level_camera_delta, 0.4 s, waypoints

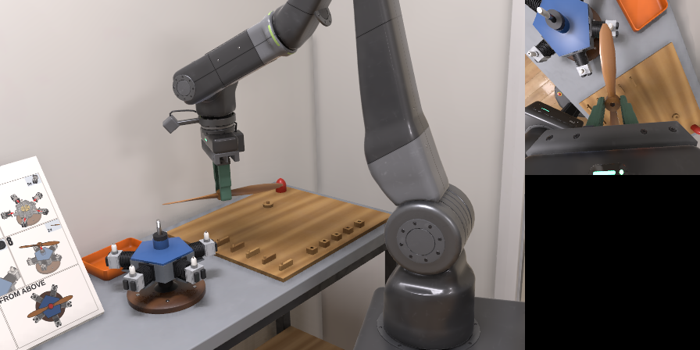R -102 453 1211, 0 100 0, -30 0 95, 27. Base. Camera 1424, -2 33 94, 100 6 0

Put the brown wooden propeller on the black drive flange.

R400468394499447500473 B500500500
